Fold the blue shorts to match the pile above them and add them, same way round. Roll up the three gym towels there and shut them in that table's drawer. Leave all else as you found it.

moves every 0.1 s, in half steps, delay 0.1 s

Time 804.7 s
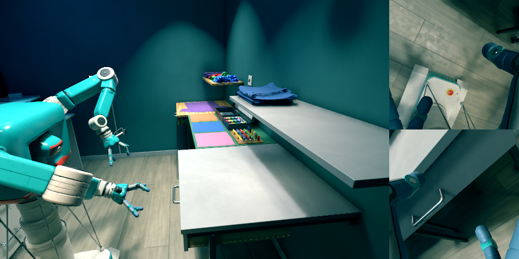C519 R441635424592540506460592497081t500453623i596500609m500547623r404500609e412575363 L397620495542591500589458482080t500547623i596500608m500453623r407500611e375521547

hold
hold
R498496499
hold
hold
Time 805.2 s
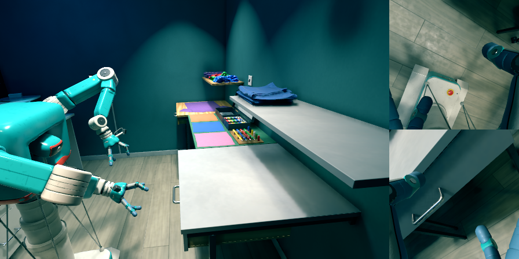C519 R440635424591541506459591497081t500453623i596500609m500547623r404500609e412575363 L397620495542591500589458482080t500547623i596500608m500453623r407500611e375521547

hold
hold
hold
hold
hold
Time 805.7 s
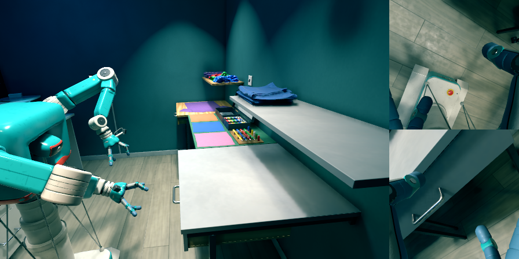C519 R440634424591541506459591497081t500453623i596500609m500547623r404500609e412574363 L397620495542591500589458482080t500547623i596500608m500453623r407500611e375521547

done
